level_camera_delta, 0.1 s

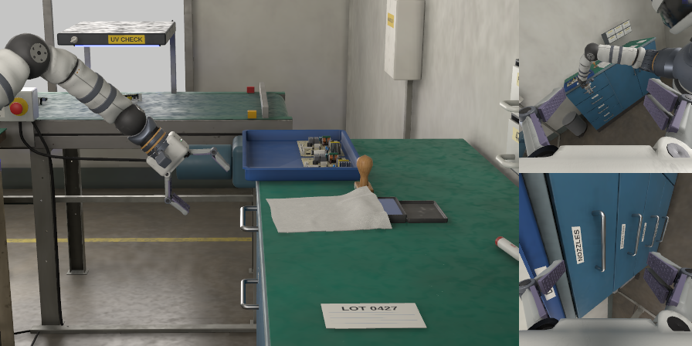R -112 529 1832, 72 69 1, -69 72 -1, 120. L -825 232 1779, 93 11 -34, -35 41 -84, 120. Camera 1322, 0 26 97, 100 0 0

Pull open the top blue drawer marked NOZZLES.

R510505500500500500460 L500500500
